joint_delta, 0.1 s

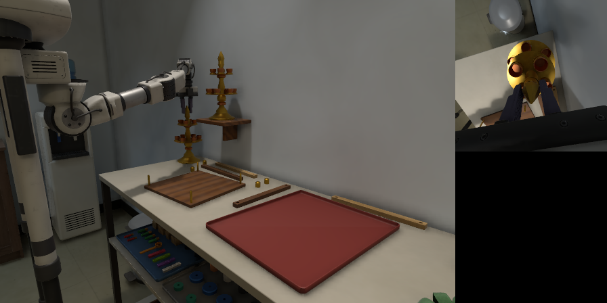R joints -4 102 -77 44 89 -107 142, 838 300 264, 0 0 -100, 100 -5 0, 29. Torso joints 601. Base. Camera 58 -953 387, 63 75 -22, 77 -64 -1

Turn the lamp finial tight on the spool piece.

R499498505499495497704515 B500500500
